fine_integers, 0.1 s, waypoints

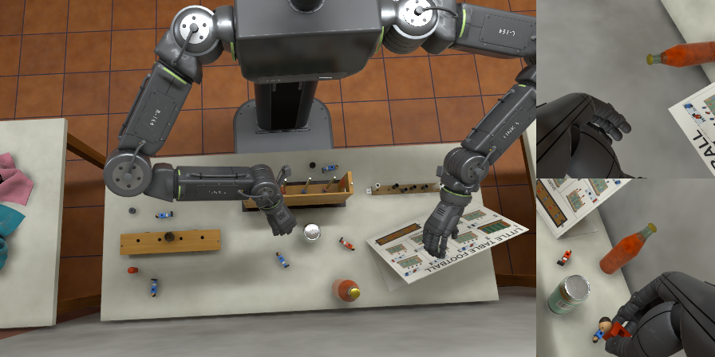R 411 -53 860, -2 -8 -100, 82 57 -6, 9, tips 14 26 105, 18 48 106, 3 48 105, -11 43 102, -23 43 92. L 503 319 987, 66 38 -65, -50 87 0, 50, tips 12 -8 104, 18 -71 106, 4 -70 105, -10 -71 102, -23 -73 92. Base. Camera 527 -97 1946, -21 1 -98, 6 100 0
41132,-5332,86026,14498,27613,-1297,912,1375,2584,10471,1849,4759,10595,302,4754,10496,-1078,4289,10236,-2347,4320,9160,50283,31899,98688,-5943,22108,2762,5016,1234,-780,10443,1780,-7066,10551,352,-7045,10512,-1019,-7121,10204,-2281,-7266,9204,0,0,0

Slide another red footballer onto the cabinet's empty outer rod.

39268,-2670,87671,12539,28512,-1272,0,1330,4623,9761,1672,3600,10090,332,4455,10356,-1027,3928,10072,-2335,4304,9159,50262,31856,98719,-5904,22100,2713,5017,1214,-775,10469,1778,-7083,10551,357,-7045,10574,-1017,-7137,10205,-2274,-7265,9205,-4,19,6
